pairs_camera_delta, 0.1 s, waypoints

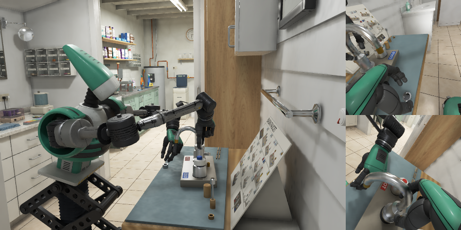R 114 121 1200, -8 98 20, 19 -18 96, 39, tips 15 20 124, 24 73 126, 6 74 125, -10 40 66, -21 39 60. L -35 194 1292, -34 94 -5, -42 -11 90, 43, tips 15 -18 124, 24 -76 125, 6 -76 125, -10 -40 66, -21 -39 59. Base. Camera 470, -2 -99 -17

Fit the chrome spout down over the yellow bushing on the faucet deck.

R: position x=-1 y=+0 z=+0 rotation rx=+0.1 ry=+0.1 rz=-0.4 grip=-9 thumb thumb_x=+0 thumb_y=+3 thumb_z=+0 index index_x=+0 index_y=-6 index_z=-1 middle middle_x=+0 middle_y=-5 middle_z=+0 ring ring_x=+0 ring_y=+0 ring_z=-1 little little_x=+1 little_y=+0 little_z=-1 | L: position x=+0 y=+0 z=-1 rotation rx=+0.1 ry=-0.1 rz=-0.1 grip=+1 thumb thumb_x=+1 thumb_y=+0 thumb_z=+0 index index_x=+0 index_y=+1 index_z=+0 middle middle_x=+0 middle_y=-1 middle_z=+0 ring ring_x=+0 ring_y=+0 ring_z=+0 little little_x=+0 little_y=+0 little_z=+0 | base forward=+0 left=+0 turn_left=+0.0
